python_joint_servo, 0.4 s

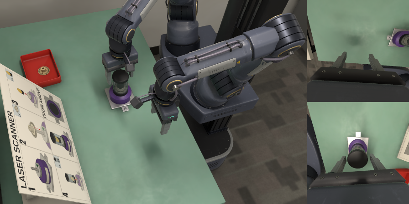R joints -58 42 -25 81 1 71 119, 422 71 120, 0 0 -100, 99 12 0, 74. L joints 10 0 7 102 -20 78 2, 370 309 171, 1 0 -100, 1 -100 0, 70. Torso joints 412. Base. Camera 640 760 1014, -27 -51 -82, -93 35 9
right.servo_j([-1.005, 0.742, -0.439, 1.417, 0.015, 1.247, 2.081])
right.gripper.move(0.074)
left.servo_j([0.168, 0.005, 0.124, 1.774, -0.357, 1.353, 0.038])
left.gripper.move(0.070)
torso.move(0.412)
base.move(0.000, 0.000, 0.000)

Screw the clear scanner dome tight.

right.servo_j([-1.049, 0.586, -0.467, 1.427, -0.030, 1.389, 2.080])
right.gripper.move(0.110)
